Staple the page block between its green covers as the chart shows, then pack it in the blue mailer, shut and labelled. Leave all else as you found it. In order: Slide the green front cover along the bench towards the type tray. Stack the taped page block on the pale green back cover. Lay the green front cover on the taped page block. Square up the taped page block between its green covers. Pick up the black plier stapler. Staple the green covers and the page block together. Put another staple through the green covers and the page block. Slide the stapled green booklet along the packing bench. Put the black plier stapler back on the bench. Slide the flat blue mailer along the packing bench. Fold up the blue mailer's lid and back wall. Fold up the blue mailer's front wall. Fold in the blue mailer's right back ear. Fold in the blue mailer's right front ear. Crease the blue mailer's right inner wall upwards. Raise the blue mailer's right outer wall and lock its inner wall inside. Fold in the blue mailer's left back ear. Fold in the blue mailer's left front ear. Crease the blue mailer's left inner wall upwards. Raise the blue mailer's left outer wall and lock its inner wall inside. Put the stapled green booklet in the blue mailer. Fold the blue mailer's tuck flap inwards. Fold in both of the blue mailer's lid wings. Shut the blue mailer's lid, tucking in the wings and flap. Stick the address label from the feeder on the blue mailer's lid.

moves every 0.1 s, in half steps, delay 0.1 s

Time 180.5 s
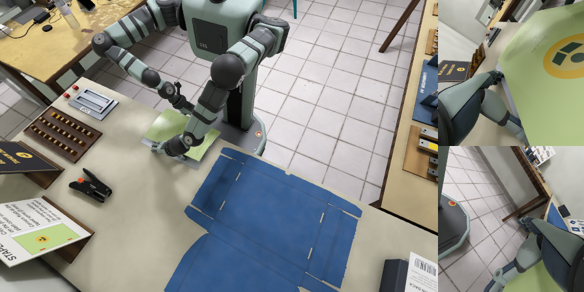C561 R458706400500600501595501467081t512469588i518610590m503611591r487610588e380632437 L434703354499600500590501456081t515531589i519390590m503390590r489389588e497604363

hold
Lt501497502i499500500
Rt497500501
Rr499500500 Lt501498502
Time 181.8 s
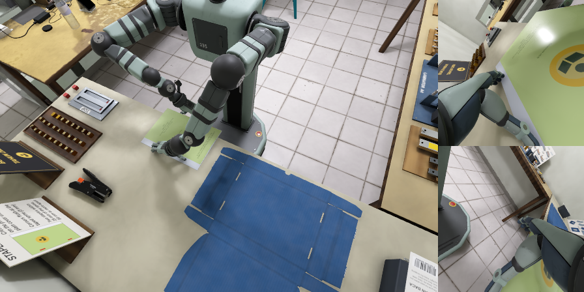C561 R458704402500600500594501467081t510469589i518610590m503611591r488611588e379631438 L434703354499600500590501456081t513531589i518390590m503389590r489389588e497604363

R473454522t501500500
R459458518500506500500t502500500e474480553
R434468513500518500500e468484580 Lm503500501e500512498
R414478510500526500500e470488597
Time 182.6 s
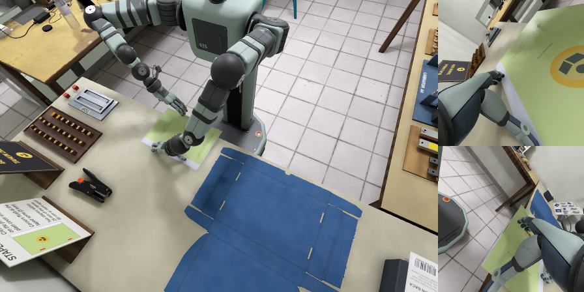C561 R433691407500600499586500448081t513469589i518610590m503611591r489611588e369622466 L434703355499600500590501456081t513531589i518390590m504389591r489389588e498604363

Li499500500
hold
R483490492500506500500 L505496505m501501501
R453472477500514500500 L505468505
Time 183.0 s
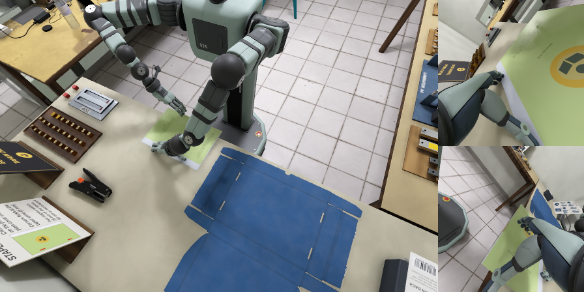C561 R433691407500600500585500448081t513469589i518610590m503611591r489611588e369622467 L434703355499600500590501456081t513531589i517390590m504389591r489389588e498604363

R432458466500518500500 L516440500500500500500t501499500i501500500
R426454465500520500500 L537426493500496500500t500501499m499500500
R426452465500522500500 L556426488500494500500
R426454465502522502500 L563426485500494500500m498499499
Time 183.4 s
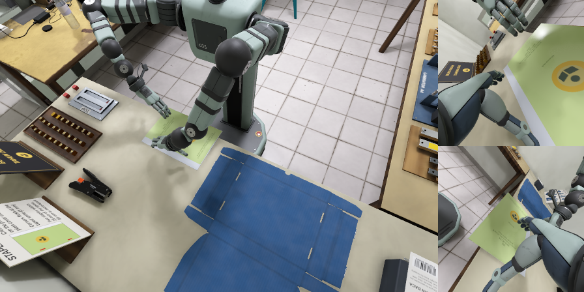C561 R418683400501600500577499437081t513469589i518610590m503611591r489611588e369618473 L439691354500600500591500458081t513531590i518390590m505390592r489389588e502594365

R424454463502520502500 L561426482500494500500
R424454463500520500500 L559428484500494500500
R430466456500524500500 L561430486500494500500
R434482438500528502500e504498458 L561428484500492500500
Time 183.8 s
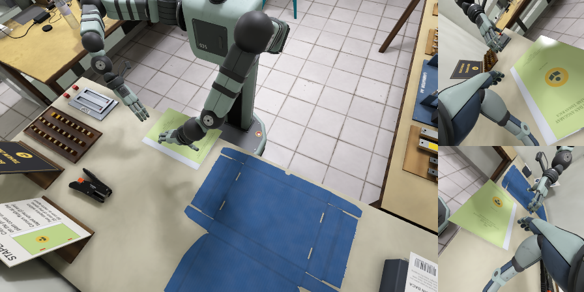C561 R399672390501600500564500424081t513469589i518610590m503611591r489611588e369613473 L454674350499600500593500462081t513531589i518390590m503389591r489389588e516578369

R438496425500532502500e506500442 L561428484502494500500
R441500419500532502500e509496437 L561428484502494498500
R441500419500534502500e511496437 L548444489500494498500
R440500423500534502500 L525472497
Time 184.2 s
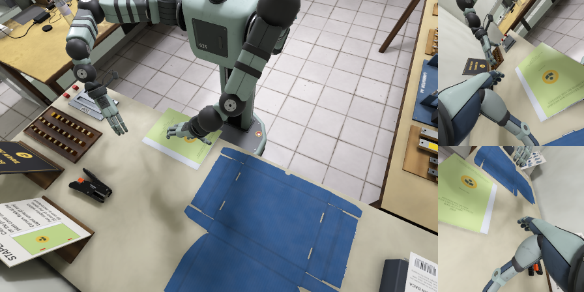C561 R387671375500600501548500412081t513469589i518610590m503611591r489611588e370613464 L464660347500600500594500467081t513531589i518390590m503389591r489389588e526570373

R438500423500532502500
R440500423500532502500
R440500421498532502500
R440498421498534502500
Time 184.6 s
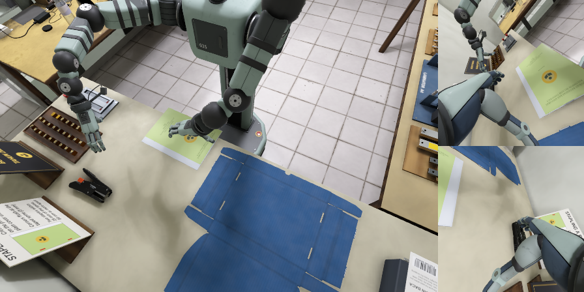C561 R374672358501600501525501403081t513469589i518610590m503611591r489611588e374612450 L466659346500600500595500467081t513531589i518390590m503389591r489389588e529568375

R454498439500526502500
R482496473500512502500
R497498495
R501498504498500502500
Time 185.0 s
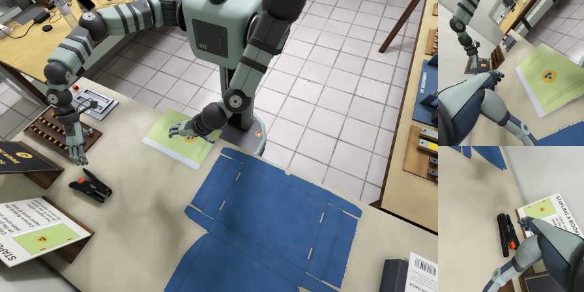C561 R366672348501600501510501401081t513469589i518610590m503611591r489611588e380612437 L466659346500600500595500467081t513531589i518390590m503389591r489389588e529568375

L502498502
hold
Ri500499501
Rt500504504i500495505m500497503r500499501
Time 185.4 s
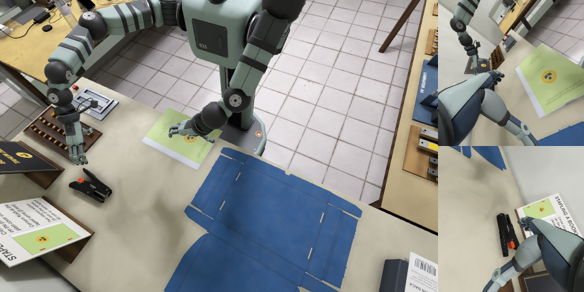C561 R366672348500600500510500401081t513469589i518610590m503611591r489611588e380612437 L466659346500600500595500467081t513531589i518390590m503389591r489389588e529568375

Rt500511509i500488510m500492507r500494506
Rt502516512i500480513m500484512r500490508
Rt502516510i500487508m500483511r500482512
Ri500490505
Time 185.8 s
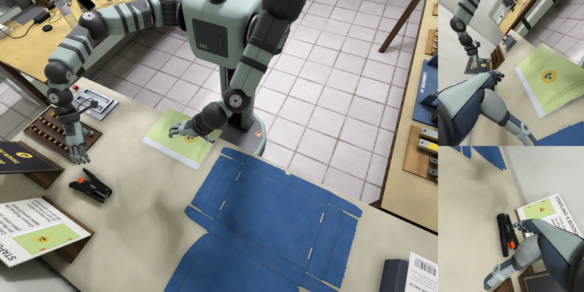C561 R366672348500600500510500401081t514481599i518595602m503599600r489604594e380612437 L466659346500600500595500467081t513531589i518390590m503389591r489389588e529568375

Rt498506502m500493503r500490506
Rt498503501
Rr500498501
Li500501501m500501500
Lt500496504i500506505m500503503r500501501
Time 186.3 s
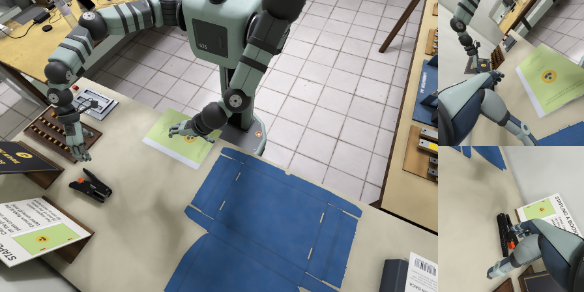C561 R366672348500600500510500401081t513489603i518589604m503590605r489591602e380612437 L466659346500600500595500467081t513531589i518390590m503389591r489389588e529568375

Lt500490509i500514511m500510508r500507505
Lt502484511i500517512m500513510r500514510
Lt502484510i500515509m500514510r500516511
Lr500510507
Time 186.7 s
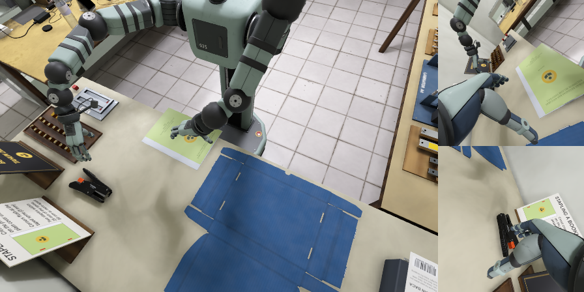C561 R366672348500600500510500401081t513490603i518589604m503590605r489590602e380612437 L466659346500600500595500467081t514519599i518404601m503400599r489398595e529568375

Lm500508504r500508504
Lt498497501r500505503
Lr500504502
B503497500
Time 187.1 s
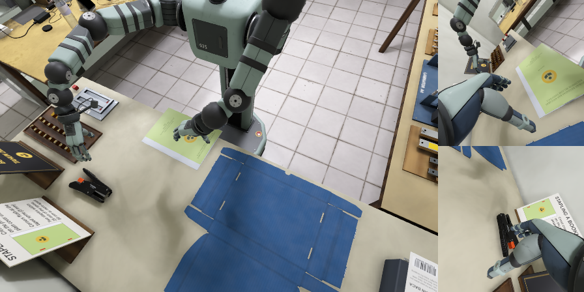C561 R366672348500600500510500401081t513490603i518589604m503590605r489590602e380612437 L466659346500600500595500467081t514511603i518410604m503409605r489408602e529568375

B512488500
B523477500
B531470500
B532468500
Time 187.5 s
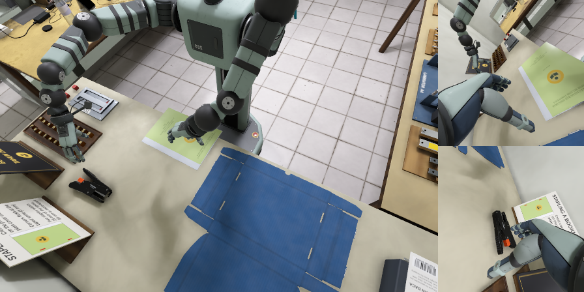C561 R358671346499600500510500401081t513490603i518589604m503590605r489590602e374612435 L459658344499600500595501468081t513510603i518410604m503410605r489410602e522568373

B527473500
B516484500
hold
hold
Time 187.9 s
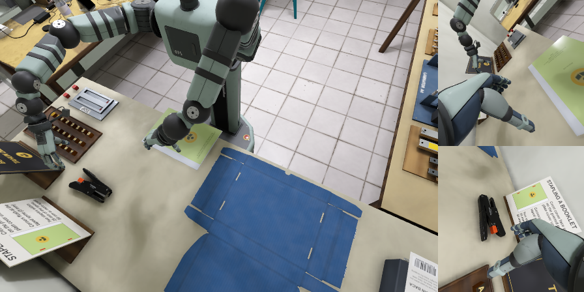C561 R342673341501600500510500401081t513490603i518589604m503590605r489590602e358612431 L442659340501600500595499467081t513510603i518410604m503410605r489410602e507568369

hold
hold
hold
hold
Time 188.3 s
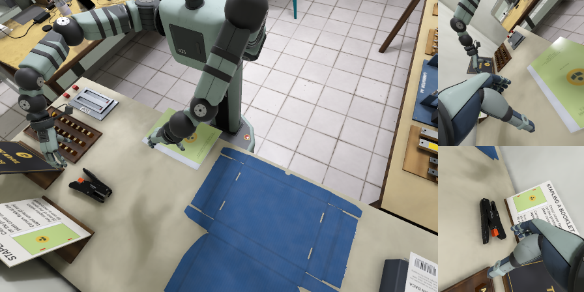C561 R345671342500600500510500401081t513490603i518589604m503590605r489590602e359612431 L445658340500600500595500467081t513510603i518410604m503410605r489410602e507568369

hold
hold
hold
hold
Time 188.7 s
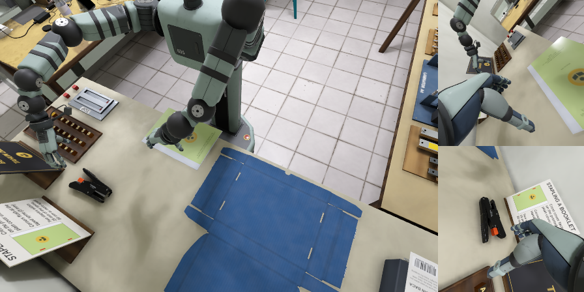C561 R344671342500600500510500401081t513490603i518589604m503590605r489590602e358612431 L445658340500600500595500467081t513510603i518410604m503410605r489410602e507568369

hold
R513512482500516500500
R528524461500532502500
R535530452500538502500
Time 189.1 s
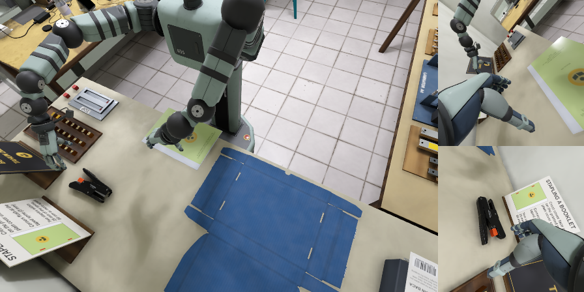C561 R346674339500600500502500400081t513490603i518589604m503590605r489590602e359613430 L444659340500600500595500467081t513510603i518410604m503410605r489410602e507568369

R533528452498540502500
R533528452498540502500
R531528454498538502500
R531528454500538500500
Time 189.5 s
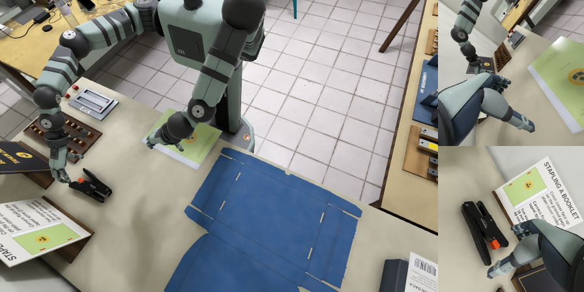C561 R353680328500600500473500404081t513490603i518589604m503590605r489590602e366617420 L445659340500600500595500467081t513510603i518410604m503410605r489410602e507568369

R528526458500536502500
R520516475500522502500
R509504493
hold
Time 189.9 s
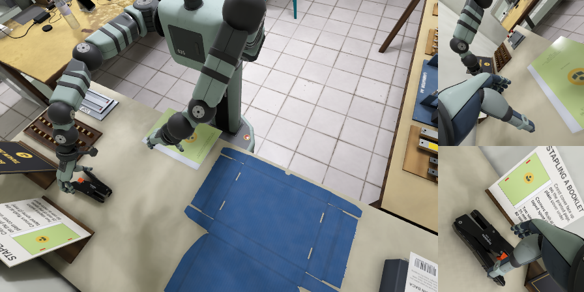C561 R357685320500600501454501411081t513490603i518589604m503590605r489590602e378621409 L445659340500600500595500467081t513510603i518410604m503410605r489410602e507568369

hold
hold
hold
R501498506
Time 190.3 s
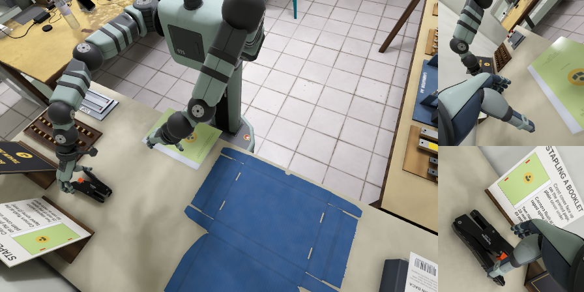C561 R357685320500600500454500411081t513490603i518589604m503590605r489590602e378621409 L445659340500600500595500467081t513510603i518410604m503410605r489410602e507568369

R501498508
hold
hold
hold
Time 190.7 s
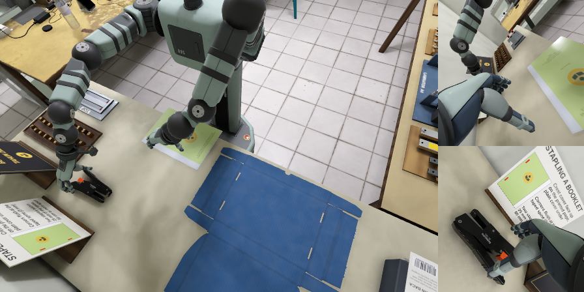C561 R357685321500600500454500411081t513490603i518589604m503590605r489590602e378621409 L445659340500600500595500467081t513510603i518410604m503410605r489410602e507568369

hold
hold
R501498504
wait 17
R501514504
R501530506
R501538506498502500500
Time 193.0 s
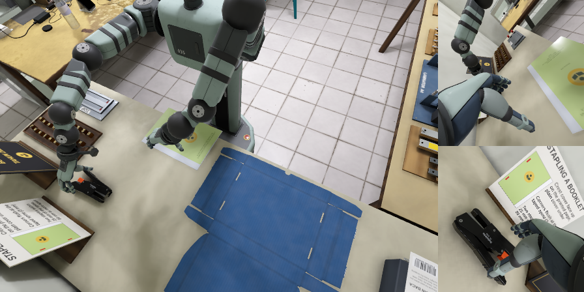C561 R357687321500600501454500411081t513490603i518589604m503590605r489590602e378621409 L445659340500600500595500467081t513510603i518410604m503410605r489410602e507568369

R499538504
R501538506
R501534504
R499520504
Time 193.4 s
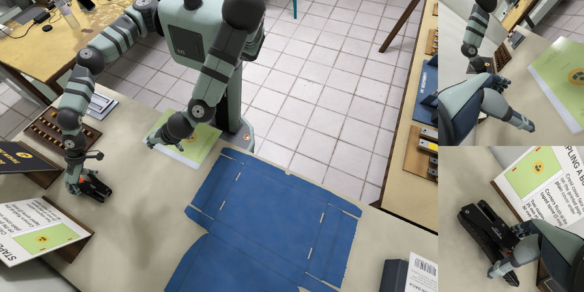C561 R357696321500600500453500412081t513490603i518589604m503590605r489590602e378626409 L445659340500600500595500467081t513510603i518410604m503410605r489410602e507568369

hold
hold
hold
Ri499499500
